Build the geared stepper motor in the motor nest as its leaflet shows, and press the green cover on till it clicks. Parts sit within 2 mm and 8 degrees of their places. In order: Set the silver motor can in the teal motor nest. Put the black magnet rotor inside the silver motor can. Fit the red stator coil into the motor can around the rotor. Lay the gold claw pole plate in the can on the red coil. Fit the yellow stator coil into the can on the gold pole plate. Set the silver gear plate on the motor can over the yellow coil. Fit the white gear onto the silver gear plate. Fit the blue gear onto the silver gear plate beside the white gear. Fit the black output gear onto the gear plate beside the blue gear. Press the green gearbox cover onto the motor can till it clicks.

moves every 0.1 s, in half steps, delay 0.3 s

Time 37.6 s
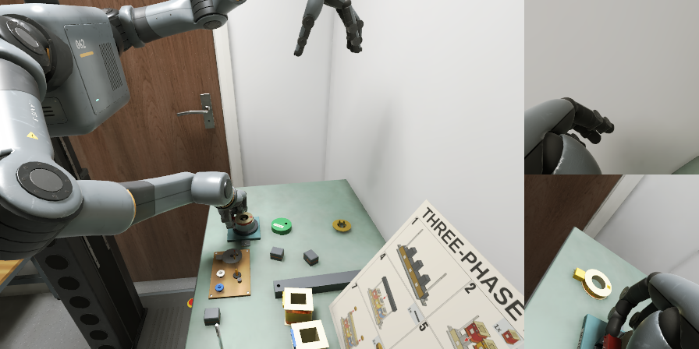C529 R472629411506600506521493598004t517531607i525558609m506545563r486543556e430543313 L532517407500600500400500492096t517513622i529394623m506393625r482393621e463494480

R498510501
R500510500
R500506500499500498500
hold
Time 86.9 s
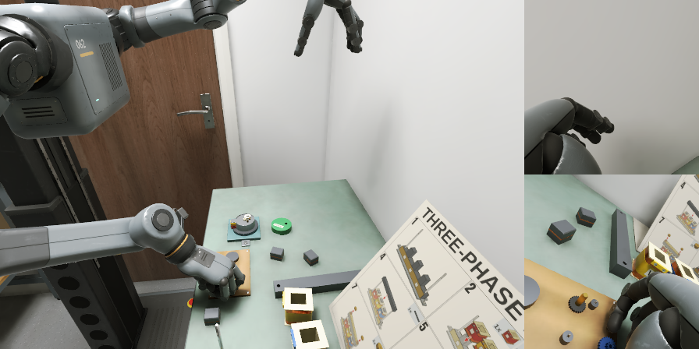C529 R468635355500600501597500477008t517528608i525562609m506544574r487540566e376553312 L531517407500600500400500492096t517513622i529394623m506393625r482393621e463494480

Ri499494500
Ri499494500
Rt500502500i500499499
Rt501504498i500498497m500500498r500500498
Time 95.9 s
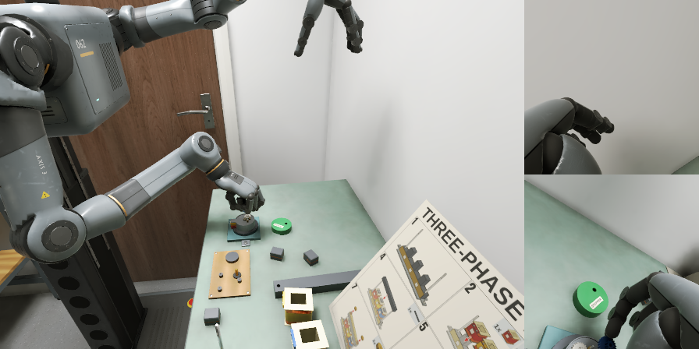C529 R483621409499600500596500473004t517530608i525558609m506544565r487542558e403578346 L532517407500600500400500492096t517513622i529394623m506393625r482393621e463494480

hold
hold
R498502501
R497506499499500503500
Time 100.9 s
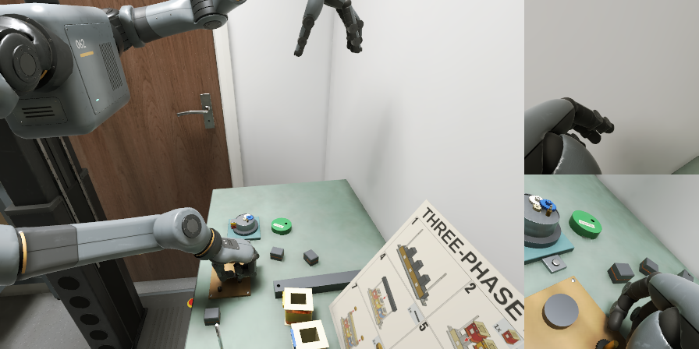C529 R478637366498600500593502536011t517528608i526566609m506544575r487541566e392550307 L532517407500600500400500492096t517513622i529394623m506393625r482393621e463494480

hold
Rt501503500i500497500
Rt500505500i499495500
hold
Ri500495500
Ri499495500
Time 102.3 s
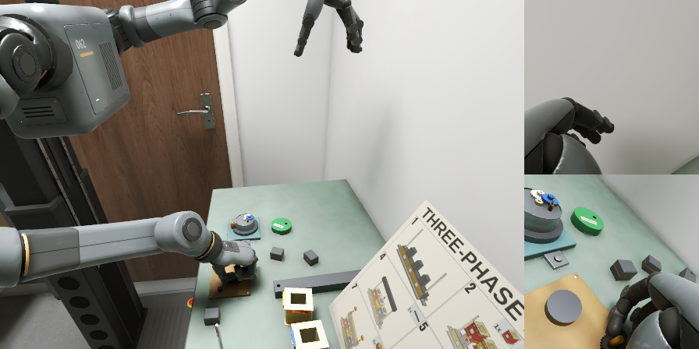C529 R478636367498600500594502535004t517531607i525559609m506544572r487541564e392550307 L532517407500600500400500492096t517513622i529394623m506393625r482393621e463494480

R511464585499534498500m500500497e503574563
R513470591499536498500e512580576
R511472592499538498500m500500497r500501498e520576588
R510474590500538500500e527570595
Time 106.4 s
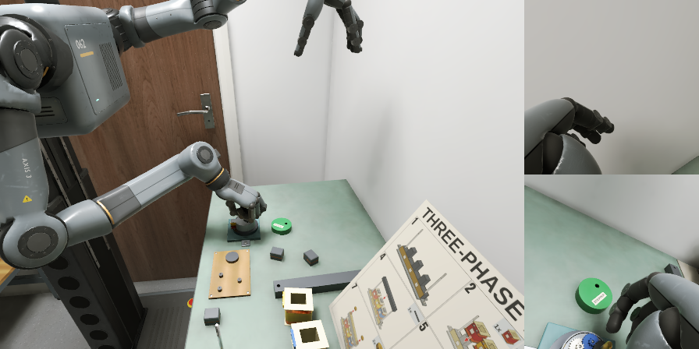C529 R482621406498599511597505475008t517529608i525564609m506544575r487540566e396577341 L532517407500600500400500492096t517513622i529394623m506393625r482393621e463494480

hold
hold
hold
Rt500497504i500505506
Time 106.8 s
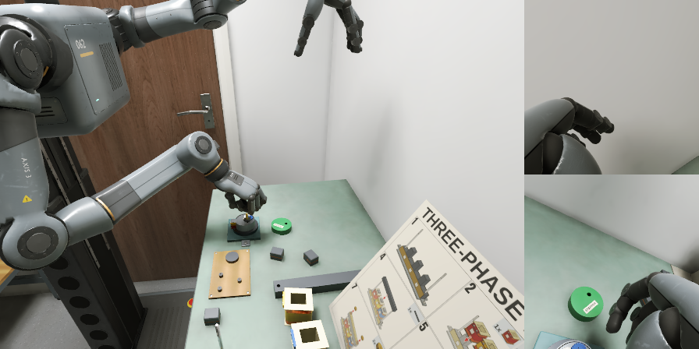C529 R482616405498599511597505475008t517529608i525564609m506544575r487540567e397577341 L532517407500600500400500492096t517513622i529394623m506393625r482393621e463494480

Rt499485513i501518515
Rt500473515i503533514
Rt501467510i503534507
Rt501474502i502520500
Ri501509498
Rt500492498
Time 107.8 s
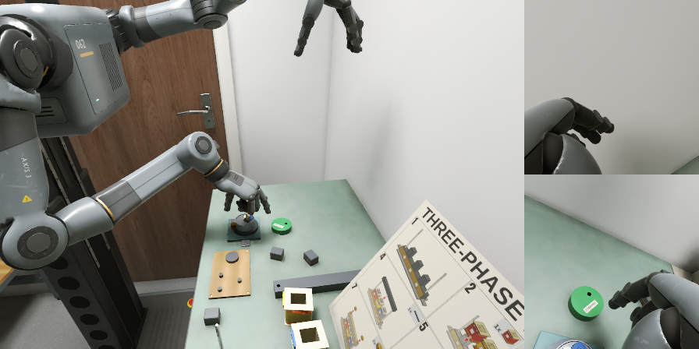C529 R482617405498599511597505475071t517487622i529605623m506544575r487540567e397577341 L532517407500600500400500492096t517513622i529394623m506393625r482393621e463494480

R501478497t500501500i500497501
R503462497498498501500t500506502i499490502
R515468501497488499500t500511501i499491501
R532484506497480497500
R548500509495472498500t500506500i500496500
R555512513493468498500t500502500i500498500
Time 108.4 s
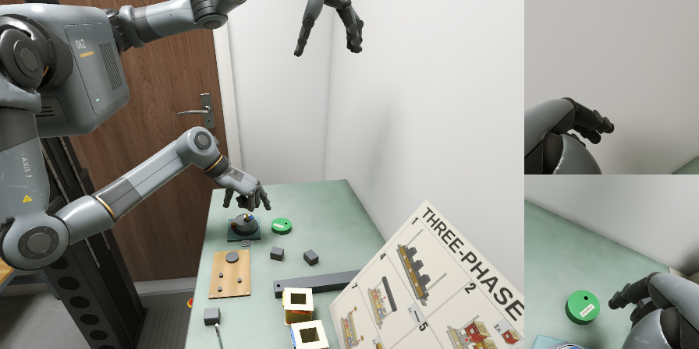C529 R484611405498599510598504479061t517492623i528597625m506544575r487540567e399576340 L531517407500600500400500492096t517513622i529394623m506393625r482393621e463494480

R559518511492466496500t500505501i500494501m500500499r500500499
R557520512494466496500t500503500i500498500m500500501r500499500
R555522513494466496500t500503500i500498500m500500501r500499500e554480490
R551526512494466496500t500506500i500495500m500500498r500500498
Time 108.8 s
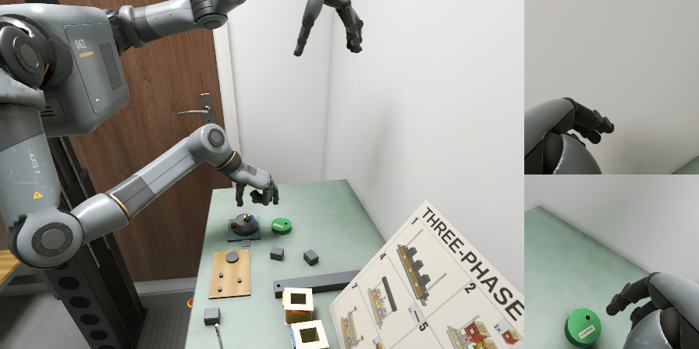C529 R494612407498600506600502498054t517499623i528594625m506544575r487540567e410574339 L532517407500600500400500492096t517513622i529394623m506393625r482393621e463494480

R537534508497474497500t499500500i500500499m500501500r500501500
R520542504497482499500i500501500m500500501
R507544502499490498500m500500501
R500540500t500498500r500500501
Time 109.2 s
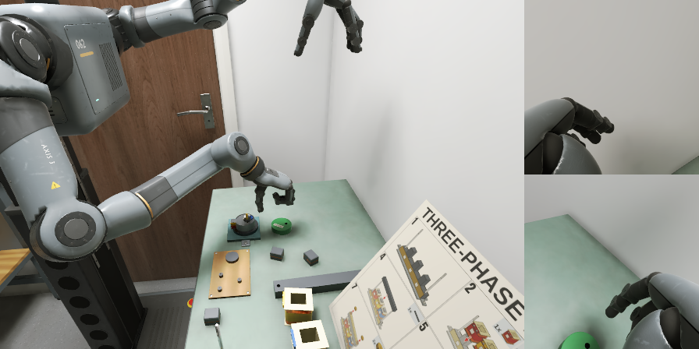C529 R506619409500600501597500525045t517505624i527588625m506544574r487540565e420570338 L532517407500600500400500492096t517513622i529394623m506393625r482393621e463494480

R496524501
R498508501
hold
hold
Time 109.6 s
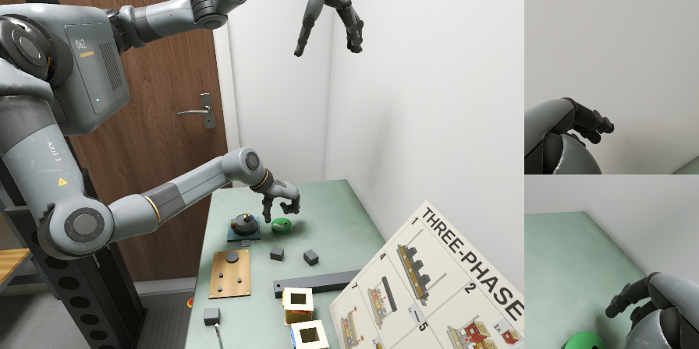C529 R507626409500600500596500529049t517502624i528591625m506544575r487541567e420571339 L532517407500600500400500492096t517513622i529394623m506393625r482393621e463494480

R500516500501502502500
R502530499501504504500
R500532500
R500526500
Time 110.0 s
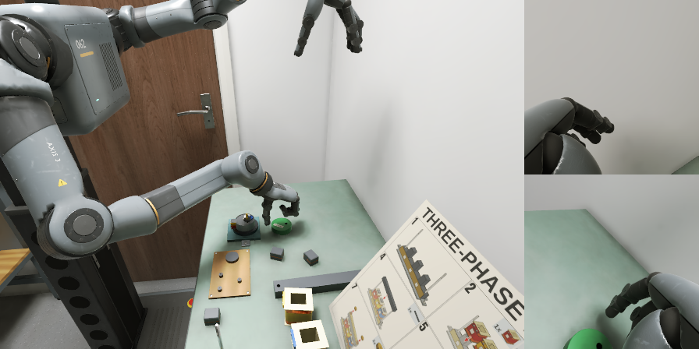C529 R507627409500600500596500529050t517501624i528591625m506544575r487541567e420571339 L532517407500600500400500492096t517513622i529394623m506393625r482393621e463494480

R500516500
R500506500
hold
hold
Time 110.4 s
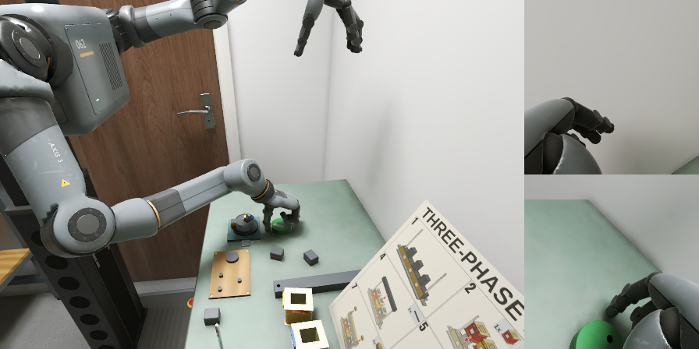C529 R507634409498600501596501528050t517501624i528591625m506544575r487541567e419572341 L532517407500600500400500492096t517513622i529394623m506393625r482393621e463494480

Rt500502500i500499500
Rt500504500i500496500
hold
Rt500504500i500496500
Rt500504500i500496500
Ri500496500
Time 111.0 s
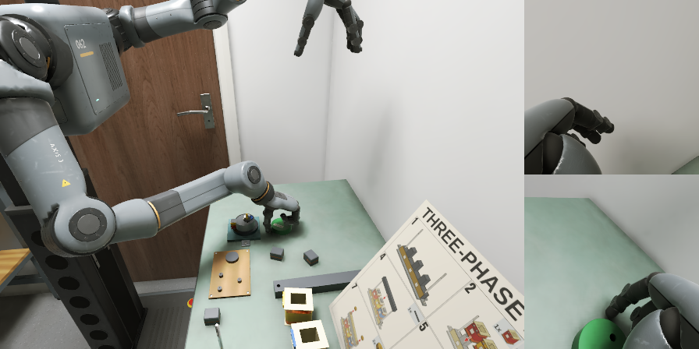C529 R507634409499600501596501528045t517505624i527587625m506544575r487541567e419572341 L532517407500600500400500492096t517513622i529394623m506393625r482393621e463494480

Rt500503500i500496500
Rt500503500i500496500
Ri500495500
Rt500498500i500499500
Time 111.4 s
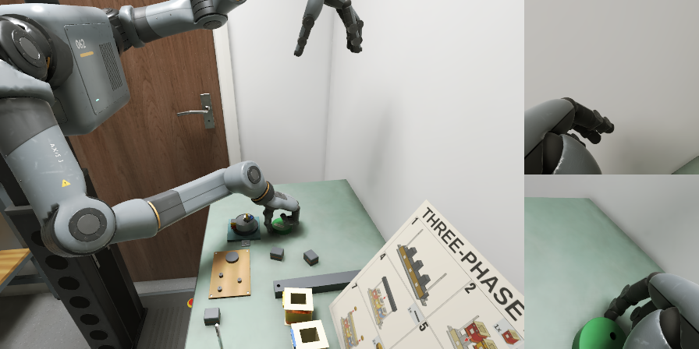C529 R507634409499600501596501528039t517508624i527583625m506544575r487541567e419572341 L532517407500600500400500492096t517513622i529394623m506393625r482393621e463494480

Rt500503500i500496500r500500499
Rt500509500i499492499m500500497r500500497
R500496500t501514499i499488498
R500482500500504500500t501512499m500500497r500500497
R500468500500508500500t502514499i499487498m500500497r500500497
R500464500500518500500m500500497r500500497
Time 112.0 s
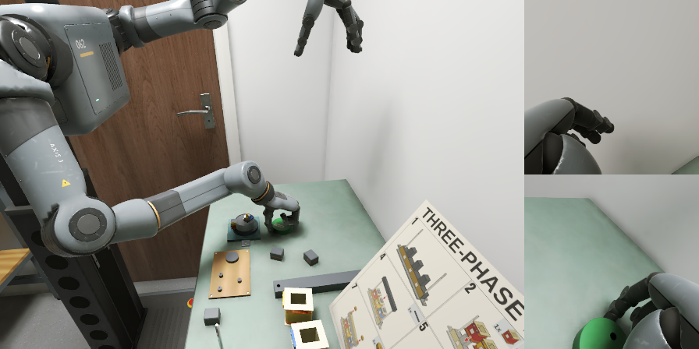C529 R507633409499600501596501527036t516510624i527580625m506544572r487541564e419572341 L532517407500600500400500492096t517513622i529394623m506393625r482393621e463494480

R501464497498528501500m500500497r500500497e498506513
R507468495498532501500m500500497r500500497
R509472497499532498500
R508476497499534498500m500500497r500501497
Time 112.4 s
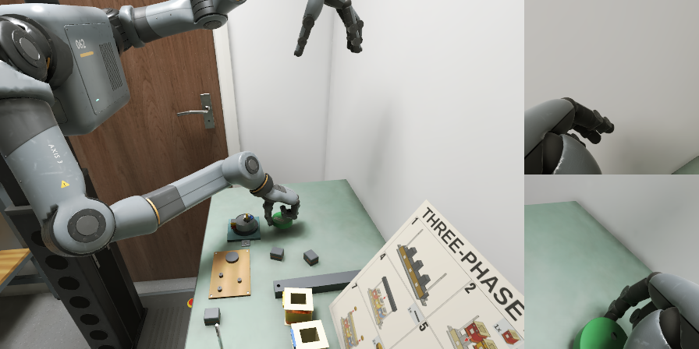C529 R507627409499600501599501515035t516510624i527580625m506544569r487541561e419573342 L532517407500600500400500492096t517513622i529394623m506393625r482393621e463494480

R499478496500534500500
R484478497500534500500m500500497
R468480499498534501500m500501498r500501499
R449480501497534499500
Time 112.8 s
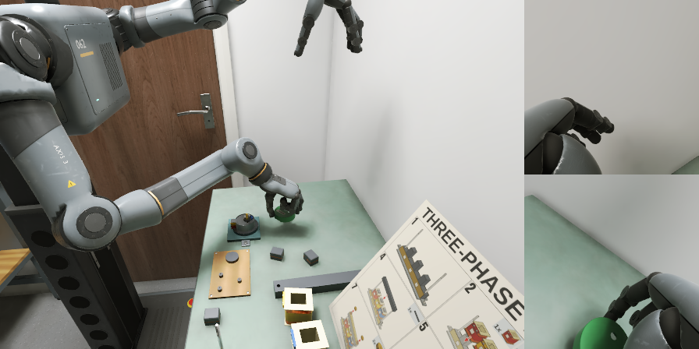C529 R509621408499600501599501489035t516510624i527580625m506544566r487541557e418575348 L532517407500600500400500492096t517513622i529394623m506393625r482393621e463494480

R434482504499534498500e462514518
R422482506500534500500e455514518
R417482504500534500500e450514522
R423488503498532501500e453510523
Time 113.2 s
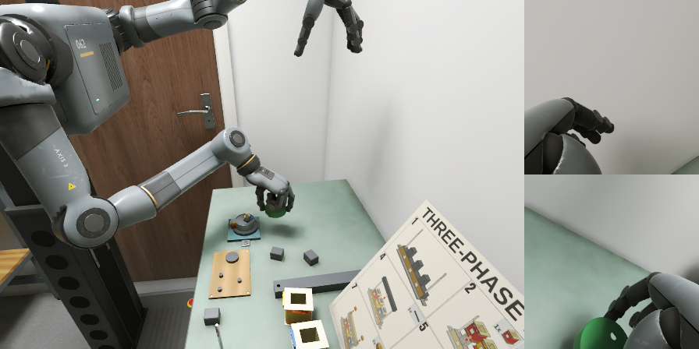C529 R496616408501600501592500460036t516510624i527580625m506545564r486542556e411578353 L532517407500600500400500492096t517513622i529394623m506393625r482393621e463494480

R434494504498530501500e462508524
R459506504501522502500
R482518502499514503500
R496516499
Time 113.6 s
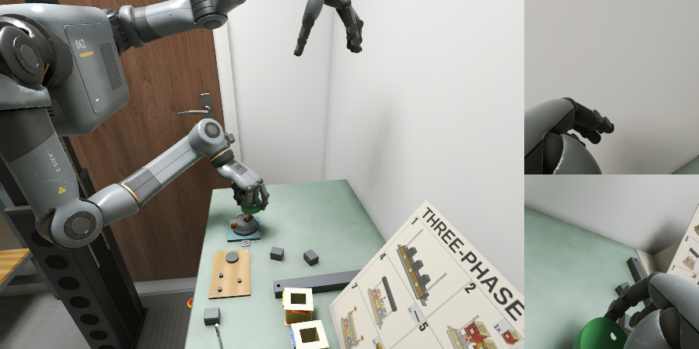C529 R482614409501600500581499442036t516510624i527580625m506545564r486542556e401581358 L531517407500600500400500492096t517513622i529394623m506393625r482393621e463494480

hold
hold
hold
R500502500
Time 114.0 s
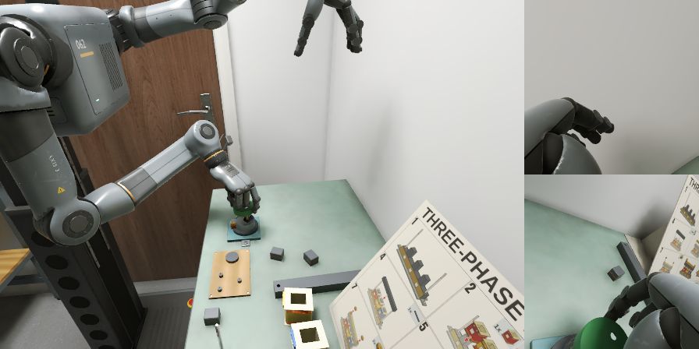C529 R479616409500600499577499437036t516510624i527580625m506545564r486542556e399581359 L532517407500600500400500492096t517513622i529394623m506393625r482393621e463494480

R501506502
R501510502503500501500
R500512500
R500512500
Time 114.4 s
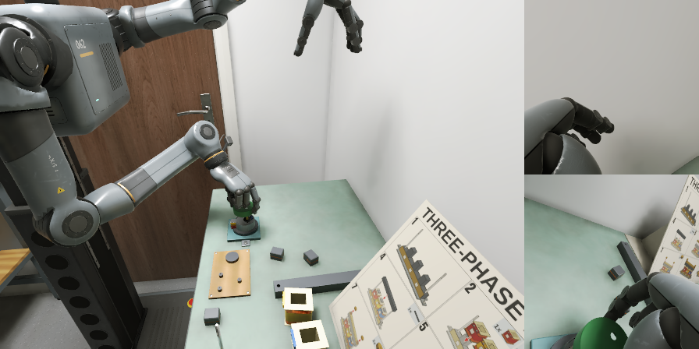C529 R479617409500600499577499437036t516510624i527580625m506545564r486542556e400581359 L531517407500600500400500492096t517513622i529394623m506393625r482393621e463494480

R498510501
R498510501
R500512500
R500512500t504514499
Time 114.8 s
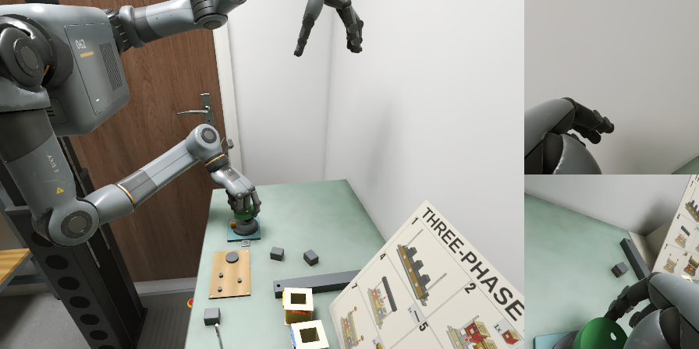C529 R479620409500600500577501437036t516510624i527580625m506545564r486542556e399581359 L532517407500600500400500492096t517513622i529394623m506393625r482393621e463494480

R500510500
R500510500
R500512500
R500512500t501514499
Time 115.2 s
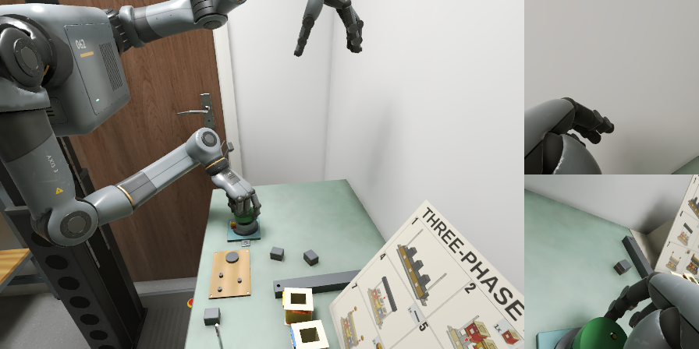C529 R479622409500600500577501437036t517510624i527580625m506545564r486542556e399581359 L532517407500600500400500492096t517513622i529394623m506393625r482393621e463494480

R500510500
R500510500
R500506500
R500500500
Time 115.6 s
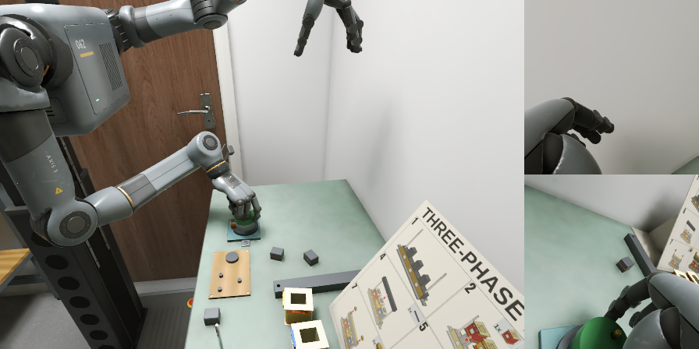C529 R479625409499600500578501437036t517510624i527580625m506545564r486542556e398581359 L532517407500600500400500492096t517513622i529394623m506393625r482393621e463494480

hold
hold
hold
hold
hold
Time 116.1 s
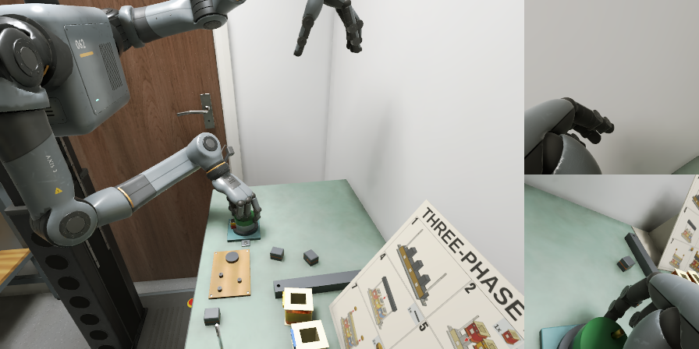C529 R479625409500600500577501437036t517510624i527580625m506545564r486542556e398581359 L531517407500600500400500492096t517513622i529394623m506393625r482393621e463494480

R500506500500502500500
R500512500500506500500t502523497i498478496m500500501r500500501
R500516500t503534493i497468491
R500522500t504535493i497467491
R499526498t506536492i497466490m500500499e504500494
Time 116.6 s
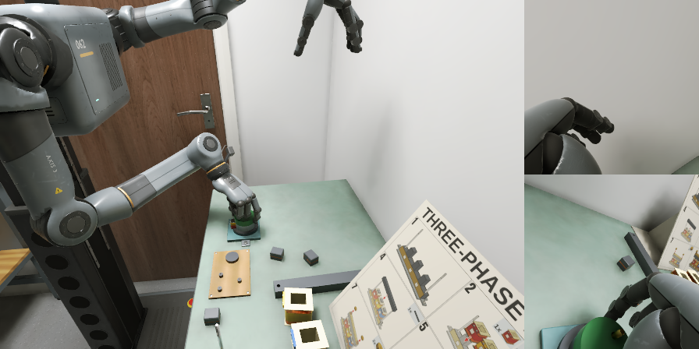C529 R479625409500600501576501435036t516510624i527579625m506545564r486542557e398581360 L531517407500600500400500492096t517513622i529394623m506393625r482393621e463494480

R499528498t505535492r500500499e509498489
R499528496e507500491
R499524496
hold
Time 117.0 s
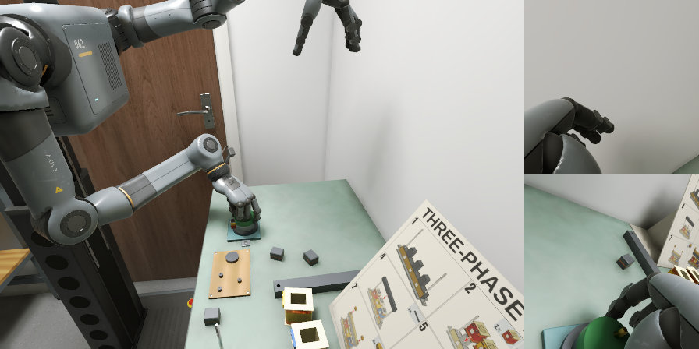C529 R479627410501600501576500435034t514512623i526579624m506545564r486542557e399581359 L531517407500600500400500492096t517513622i529394623m506393625r482393621e463494480

R498504494
R498492494e509496490
R498482494e511496488
R499484496
